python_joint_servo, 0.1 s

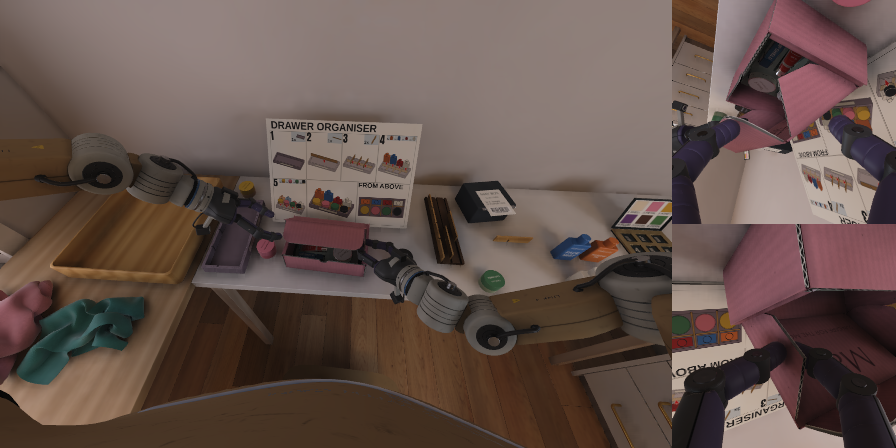R joints 60 26 -124 106 44 -45 -19, 434 -32 102, 75 53 -40, -49 85 19, 0, tips 0 -6 144, 0 8 147. L joints 93 56 -115 104 -26 15 -6, 429 195 159, 20 -68 -71, 86 46 -20, 68, tips 0 43 146, 0 -42 147. Torso joints 551. Base. Head 6 52. Camera 92 9 613, 61 6 -79, 10 -99 0
right.servo_j([1.051, 0.445, -2.159, 1.847, 0.774, -0.782, -0.337])
right.gripper.move(0.000)
right.move_thumb(0.000, -0.006, 0.144)
right.move_index(0.000, 0.008, 0.147)
left.servo_j([1.620, 0.975, -2.010, 1.809, -0.452, 0.268, -0.108])
left.gripper.move(0.068)
left.move_thumb(0.000, 0.043, 0.146)
left.move_index(0.000, -0.042, 0.147)
torso.move(0.551)
base.move(0.000, 0.000, 0.000)
head.move(0.104, 0.906)

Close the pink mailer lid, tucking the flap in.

right.servo_j([1.053, 0.444, -2.160, 1.844, 0.766, -0.777, -0.333])
right.move_thumb(0.000, 0.005, 0.140)
right.move_index(0.000, -0.019, 0.130)
left.servo_j([1.700, 0.701, -2.025, 1.486, -0.617, 0.635, -0.190])
head.move(0.101, 0.906)
